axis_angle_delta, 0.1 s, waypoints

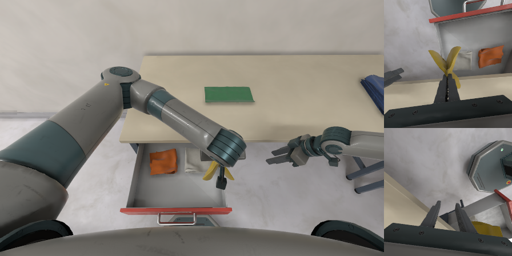R 429 -365 843, 21 31 -93, -74 67 6, 46. L 391 -105 941, 36 -9 -93, 0 100 -10, 3. Base. Head 0 55. Camera 127 -3 1509, 57 0 -82, 0 -100 0

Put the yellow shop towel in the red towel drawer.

right position: 1.2 -3.8 -0.2; rotation: 0.20 -0.37 0.91 13.2
left position: -4.0 -4.4 -1.3; rotation: 0.63 -0.74 0.21 1.2; gripper: 0.0
base: 0.0 0.0 0.0
head: -0.4 -0.2
